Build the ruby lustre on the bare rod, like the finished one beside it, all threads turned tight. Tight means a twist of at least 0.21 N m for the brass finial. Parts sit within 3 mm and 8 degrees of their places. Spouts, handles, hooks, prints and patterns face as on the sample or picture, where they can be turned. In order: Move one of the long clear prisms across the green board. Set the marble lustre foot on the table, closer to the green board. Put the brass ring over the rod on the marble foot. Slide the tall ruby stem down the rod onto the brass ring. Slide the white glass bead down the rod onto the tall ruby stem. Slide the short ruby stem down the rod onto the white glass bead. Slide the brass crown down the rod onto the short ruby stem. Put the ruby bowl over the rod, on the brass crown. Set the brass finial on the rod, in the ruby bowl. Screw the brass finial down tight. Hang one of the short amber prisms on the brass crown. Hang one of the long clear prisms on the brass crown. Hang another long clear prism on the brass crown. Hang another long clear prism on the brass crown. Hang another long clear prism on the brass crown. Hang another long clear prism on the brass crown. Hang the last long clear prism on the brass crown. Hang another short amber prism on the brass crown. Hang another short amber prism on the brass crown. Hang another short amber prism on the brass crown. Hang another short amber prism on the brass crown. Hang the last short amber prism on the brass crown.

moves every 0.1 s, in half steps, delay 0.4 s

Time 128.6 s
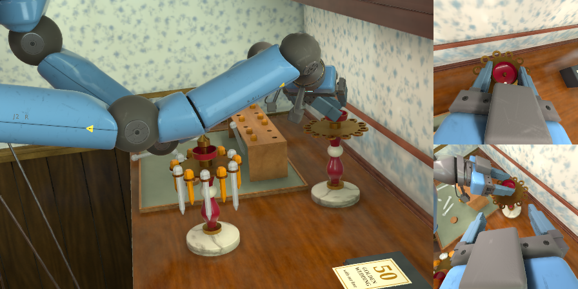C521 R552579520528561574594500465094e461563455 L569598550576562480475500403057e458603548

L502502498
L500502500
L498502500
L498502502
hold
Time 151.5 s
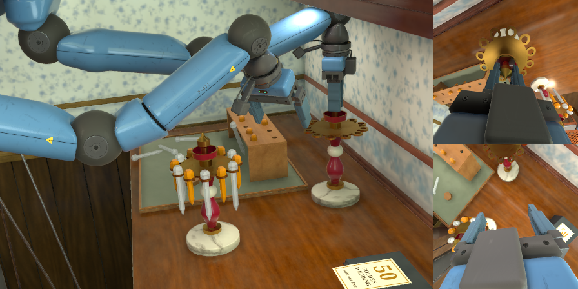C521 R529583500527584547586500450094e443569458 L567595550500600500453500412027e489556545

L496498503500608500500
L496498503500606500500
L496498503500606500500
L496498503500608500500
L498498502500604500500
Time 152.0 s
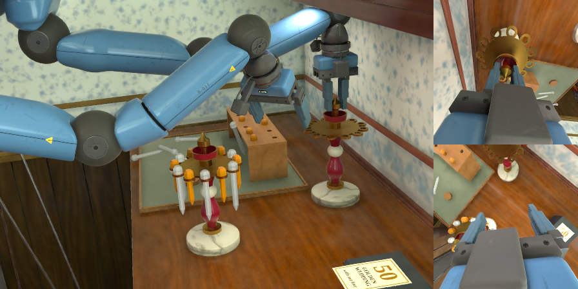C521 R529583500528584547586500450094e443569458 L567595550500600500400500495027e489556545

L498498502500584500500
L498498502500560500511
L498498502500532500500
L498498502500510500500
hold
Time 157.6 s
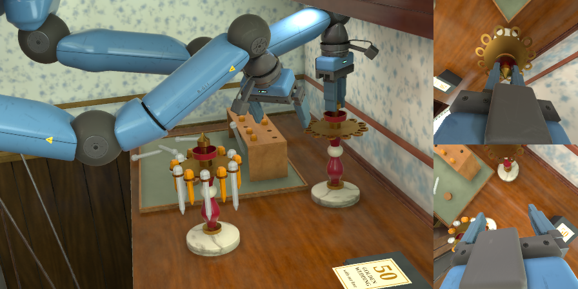C521 R529583500528584547586500450094e443569458 L567595551500600500575500566027e489556546

L498500500500608500500
L498500498500606500500
L496500499500606500500
L496500501498608500500
L496500501500608500500
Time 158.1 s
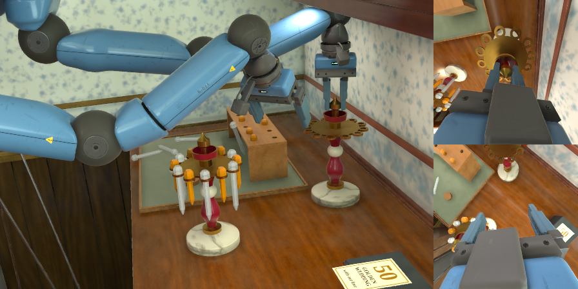C521 R529583500528584547586500450094e443569458 L567595551500600500595500469027e489556546

L496500501500608500500
L496500501500606500500
L496500501500606500500
L496500501500608500500
L496500501500608500500
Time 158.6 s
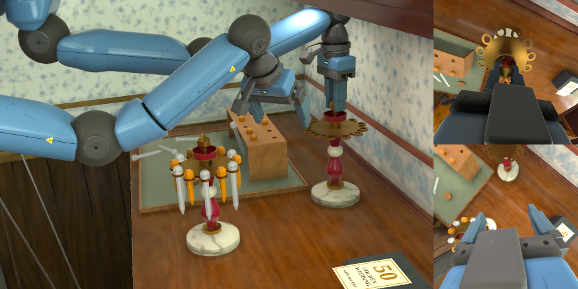C521 R529583500527584547586500450094e443569458 L567595550500600500523500403027e489556546

L496500503500606500500
L496500503500606500500
L496500503500608500500
L496500503500608500500
L496500503500606500500
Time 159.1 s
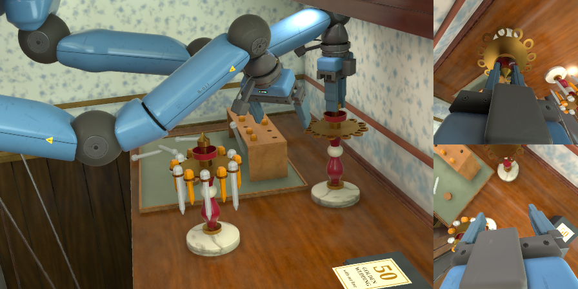C521 R529583500527584547586500450094e443569458 L567595550501600500429500430027e489556546

L496500503500606500500
L496500503500608500500
L498500502500608500500
L498500502500602500500
L498500502500584500500
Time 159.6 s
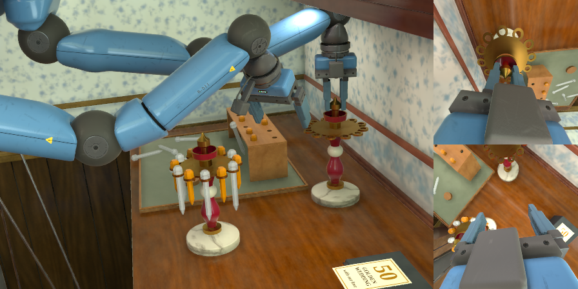C521 R529583500528584547586500450094e443569458 L567595550500600500403500525027e489556546

L498500502500560500511
L498498502500532500500
hold
hold
L498500500500500500500
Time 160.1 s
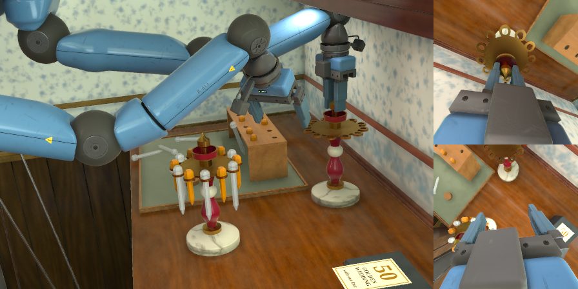C521 R529583500528584547586500450094e443569458 L567595550500600500460500591027e489556546

hold
L500498498500496500500
L500498500500478500500
L500498500500454500500
L500500500500424500500
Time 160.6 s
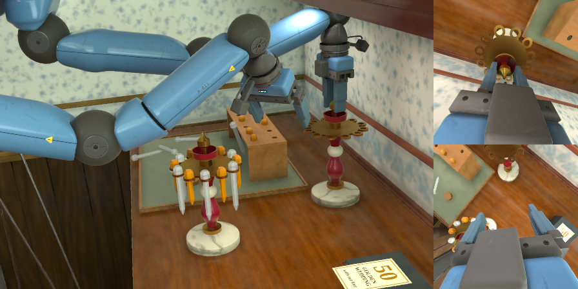C521 R529583500528584547586500450094e443569458 L566595551500600500468500595038e489556546

L500500500500404500500
L498500500500396500500
L498498500500392500500
L500498500500392500500
L500498500500394500500
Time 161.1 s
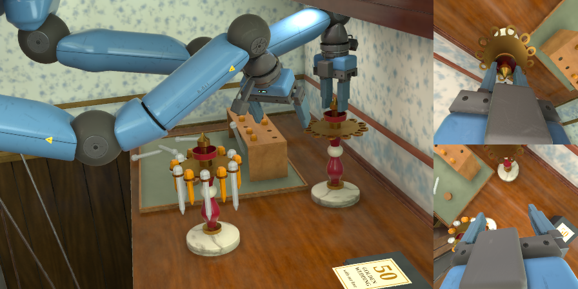C521 R529583500528584547586500450094e443569458 L567595551500600500430500571038e489556546

L500498500500394500500
L500500500500392500500
L498500498500392500500
L498498498500392502500
L500498500500394502500
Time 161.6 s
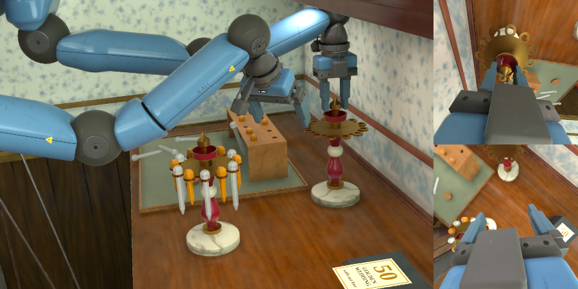C521 R529583500528584547586500450094e443569458 L567595551500600500403500478038e489556546

L500498500500394500500
L498500500500392500500
L498500500500392500500
L500500500500394500500
L500500500500394500500
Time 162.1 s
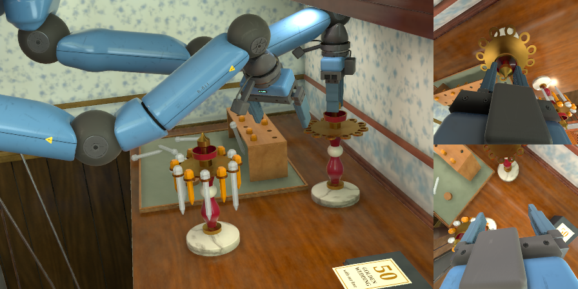C521 R529583500528584547586500450094e443569458 L567595551500600500469500405038e489556546

L500498500500392500500
L498498500500392500500
L498498500500394500500
L500500500500394500500
L500500500500392500500
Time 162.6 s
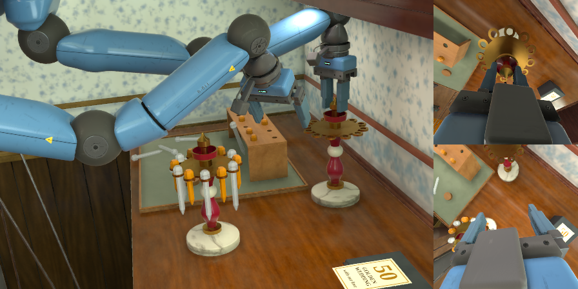C521 R529583500528584547586500450094e443569458 L567595551500600500565500424038e489556546

L500498500500392500500
L500498500500392500500
L498498498500394500500
L498500498500394500500
L500500500500396500500
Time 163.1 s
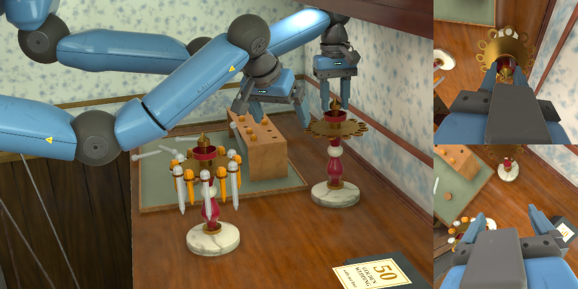C521 R529583500528584547586500450094e443569458 L567595551500600500599500517038e489556546

L500498500500416500500
L500498500500440500500
L500500500500468500500
hold
hold
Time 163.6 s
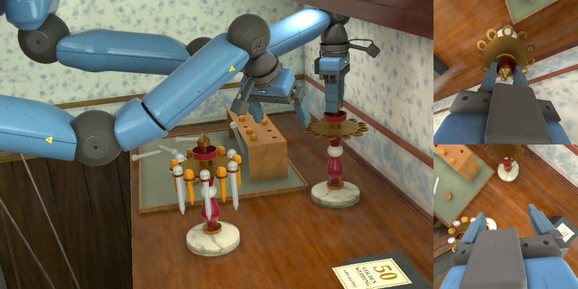C521 R529583500528584547586500450094e443569458 L567595551500600500539500592038e489556546

L498498500500500500474
hold
hold
hold
hold
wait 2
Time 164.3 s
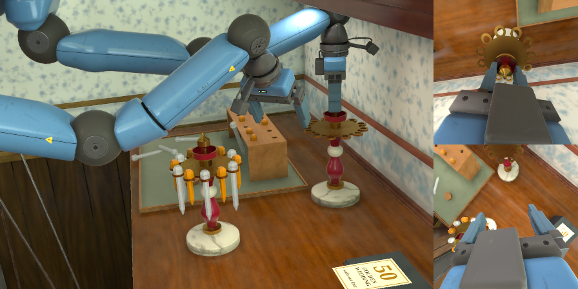C521 R529583500528584547586500450094e443569458 L567595551500600500520500598038e489556546

hold
L500500500502522500500
L500500500502550500500
L500500500500576500500
L500500500500596500500
L500500500500606498500
L500500500500608498500
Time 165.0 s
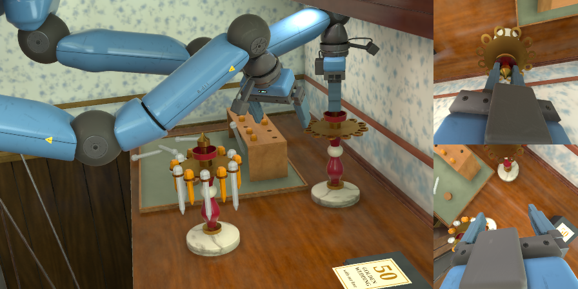C521 R529583500528584547586500450094e443569458 L567595550500600500526500596027e489556546

L498500500500608500500
L498500500500606500500
L498500498500606500500
L498500498500608500500
L498500498500608500500
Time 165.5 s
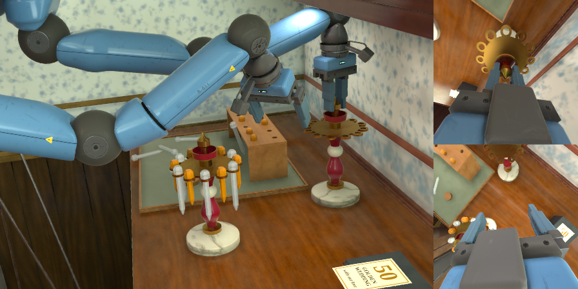C521 R529583500528584547586500450094e443569458 L567595551500600500592500540027e489556546

L496500499500608498500
L496500499500608498500
L496500499500608500500
L496500501500606500500
L496500501500606500500
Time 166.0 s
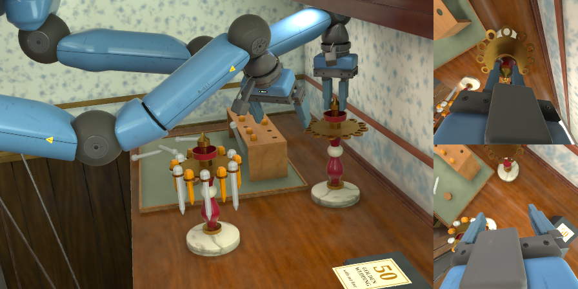C521 R529583500527584547586500450094e443569458 L567595551500600500582500442027e490555546

L496500501500608500500
L496500501500608500500
L496500501500606500500
L496500501500606500500
L496500503500608500500
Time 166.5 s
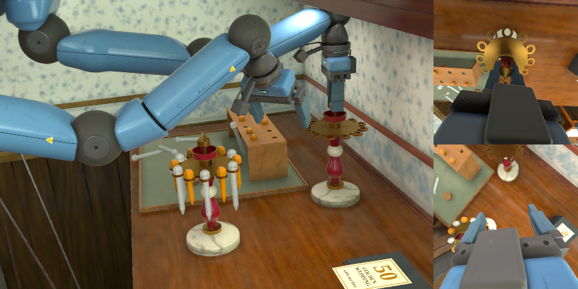C521 R529583500527584547586500450094e443569458 L567595550501600500493500400027e489556546

L496500503500608500500
L496500503500608500500
L497500505500606500500
L497500505500606500500
L497500505500606500500
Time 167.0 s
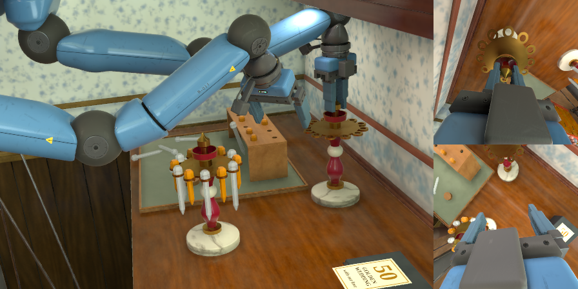C521 R529583500528584547586500450094e443569458 L567595550500600500411500455027e489556545

L499500504500608500500
L499500504500604500500
L499500504500584500500
L499500504500560500511
L498500502500532500500
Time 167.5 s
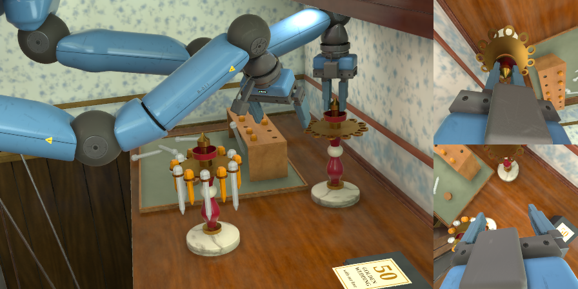C521 R529583500528584547586500450094e443569458 L567595550500600500415500553027e489556546

hold
hold
hold
L500498502
L500498500500496500500
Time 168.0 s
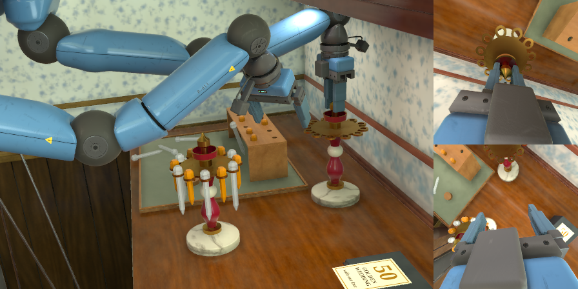C521 R529583500528584547586500450094e443569458 L567595550500600500468500595027e489556546

L500498498500478500500
L500500498500454500500
L500500500500426500500
L498498500500404500500
L498498500500394500500
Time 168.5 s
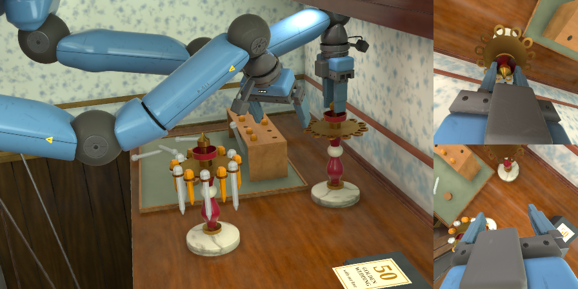C521 R529583500528584547586500450094e443569458 L567595551500600500467500594038e489556546

L500500500500392500500
L500498500500392500500
L500498500500392500500
L500500500500394500500
L498500500500394500500
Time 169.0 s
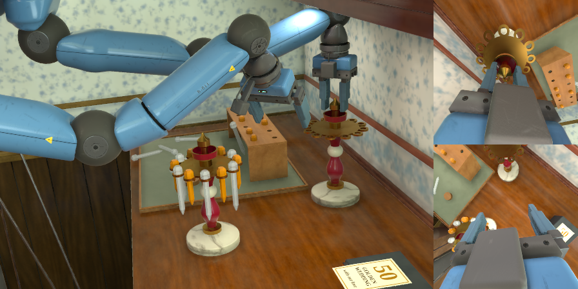C521 R529583500528584547586500450094e443569458 L567595551500600500412500547038e489556546

L498498500500394500500
L500498500500392500500
L500498500500392500500
L498500500500392500500
L498500500500394500500
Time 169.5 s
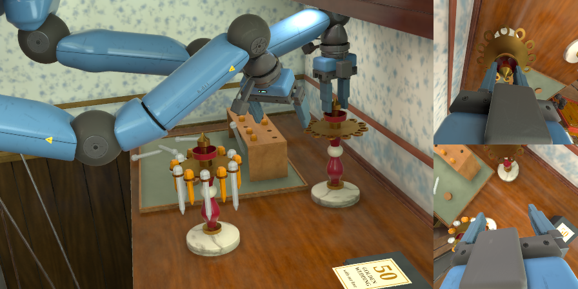C521 R529583500528584547586500450094e443569458 L567595551500600500414500449038e489557546

L500500500498394500500
L500498498498392500500
L500498500500392500500
L500498500500394500500
L498498500500394500500
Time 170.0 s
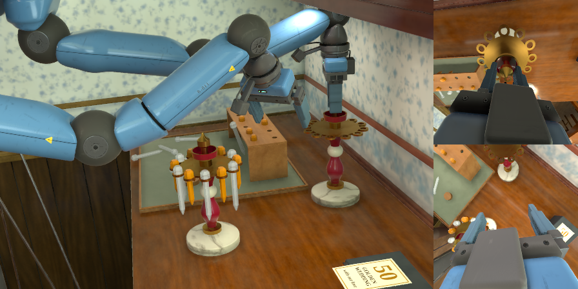C521 R529583500528584547586500450094e443569458 L567595551500600500499500400038e489557546

L498500500500392500500
L500500500500392500500
L500500500500394500500
L500498498500394500500
L498498498500392500500
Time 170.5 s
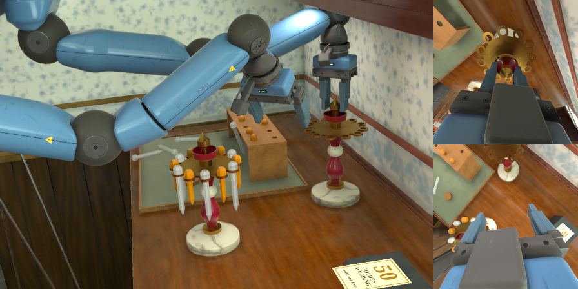C521 R529583500528584547586500450094e443569458 L567595551500600500585500448038e489557546

L498498500500392500500
L500500500500394500500
L500500500500398500500
L500498500500416500500
L500498500500440500500
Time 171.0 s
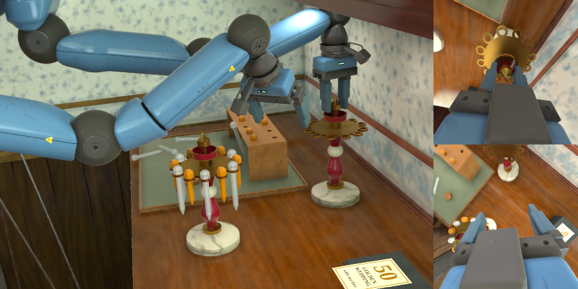C521 R529583500528584547586500450094e443569458 L567595550500600500589500546038e489556546

L498498500500468500500
L498500500500490500500
hold
L500500500500500500474
hold
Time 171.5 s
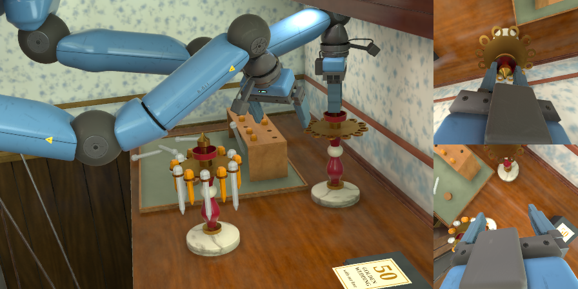C521 R529583500528584547586500450094e443569458 L567595551500600500524500597038e489556546

hold
hold
hold
hold
hold
hold
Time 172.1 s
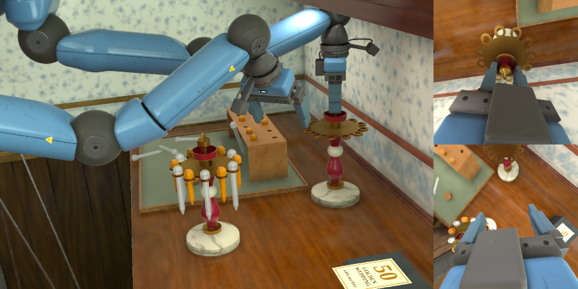C521 R529583500528584547586500450094e443569458 L567595551500600500520500598034e489556546

L500498500500522500500
L500498500500550500500
L498498500500576498500
L498498500500596498500
L498498500500604500500
L498498500500606500500
